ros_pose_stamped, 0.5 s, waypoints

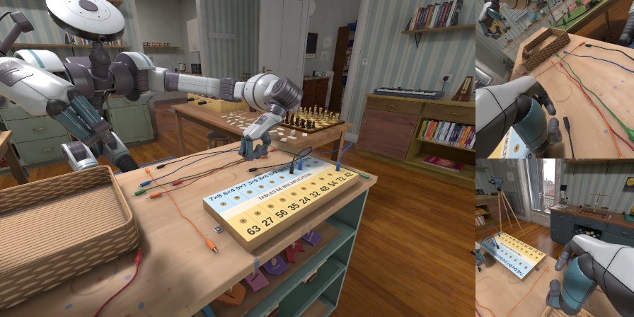R 763 -307 242, 0 48 -88, 100 -1 0, 11, tips 24 36 133, 26 81 135, 8 54 93. L 839 133 51, 0 0 -100, 32 95 0, 0, tips 24 -44 134, 27 -72 135, 9 -55 93. Camera 1193 -467 372, -53 74 -41, 82 58 -2
right_pose: {position: {x: 0.7625, y: -0.3070, z: 0.2423}, orientation: {x: -0.687, y: -0.683, z: -0.177, w: 0.176}}
right_gripper: {position: 0.0111}
right_thumb: {thumb_x: 0.0243, thumb_y: 0.0361, thumb_z: 0.1332}
right_index: {index_x: 0.0262, index_y: 0.0807, index_z: 0.1349}
right_middle: {middle_x: 0.0084, middle_y: 0.0544, middle_z: 0.0931}
left_pose: {position: {x: 0.8390, y: 0.1328, z: 0.0506}, orientation: {x: 0.161, y: 0.987, z: -0.001, w: 0.003}}
left_gripper: {position: 0.0000}
left_thumb: {thumb_x: 0.0245, thumb_y: -0.0436, thumb_z: 0.1338}
left_index: {index_x: 0.0272, index_y: -0.0721, index_z: 0.1352}
left_middle: {middle_x: 0.0089, middle_y: -0.0549, middle_z: 0.0928}

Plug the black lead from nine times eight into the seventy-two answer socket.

right_pose: {position: {x: 0.7624, y: -0.3071, z: 0.2424}, orientation: {x: -0.687, y: -0.683, z: -0.177, w: 0.176}}
right_gripper: {position: 0.0109}
right_thumb: {thumb_x: 0.0238, thumb_y: 0.0364, thumb_z: 0.1329}
right_index: {index_x: 0.0264, index_y: 0.0803, index_z: 0.1346}
right_middle: {middle_x: 0.0084, middle_y: 0.0544, middle_z: 0.0932}
left_pose: {position: {x: 0.8354, y: 0.1423, z: 0.0505}, orientation: {x: -0.099, y: 0.989, z: -0.010, w: -0.111}}
left_gripper: {position: 0.0112}
left_thumb: {thumb_x: 0.0244, thumb_y: -0.0362, thumb_z: 0.1337}
left_index: {index_x: 0.0260, index_y: -0.0808, index_z: 0.1352}
left_middle: {middle_x: 0.0089, middle_y: -0.0549, middle_z: 0.0930}
